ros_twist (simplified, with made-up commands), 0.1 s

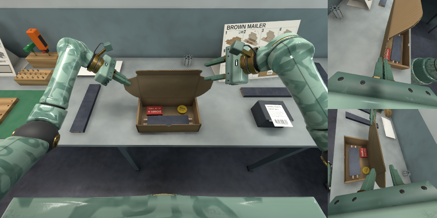R 514 -158 277, 46 62 -63, 81 0 59, 39. L 557 152 183, 3 -71 -70, -100 -4 0, 2. Base. Head 0 55. Camera 124 0 605, 57 0 -82, 0 -100 0

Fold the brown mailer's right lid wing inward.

right_twist: {linear: {x: 0.072, y: -0.155, z: -0.086}, angular: {x: 0.14, y: 0.97, z: 0.06}}
right_gripper: {position: 0.043}
left_twist: {linear: {x: 0.000, y: 0.000, z: 0.000}, angular: {x: 0.00, y: 0.00, z: 0.00}}
left_gripper: {position: 0.000}
cmd_vel: {linear: {x: 0.000, y: 0.000}, angular: {z: 0.00}}
head: {pan: 0.00, tilt: 0.00}
